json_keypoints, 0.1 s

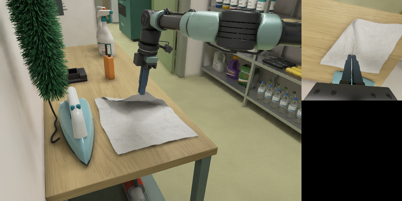R 570 208 992, 9 12 -99, -94 35 -5, 2. Camera 37 734 1376, 59 -64 -49, -73 -68 1
{"arm": {"points": [558.7, 193.2, 1110.4, 580.4, 204.1, 992.3, 559.5, 211.9, 991.3]}}

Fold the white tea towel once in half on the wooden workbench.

{"arm": {"points": [518.0, 213.0, 1109.1, 537.3, 222.2, 990.4, 512.9, 226.6, 989.4]}}
